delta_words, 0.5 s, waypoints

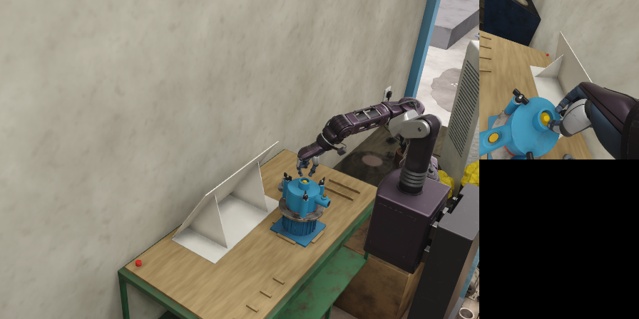R 269 987 1451, 0 100 0, -100 0 -6, 8, tips 13 24 105, 13 54 105, 5 36 62, -9 34 55, -18 33 50. Base. Camera 1238, 2 54 84, 100 -5 0

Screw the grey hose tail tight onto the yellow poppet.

R up 9 away 1 tipaway 0t500500500i501500500m500500500r500500500l499500499 B500500500
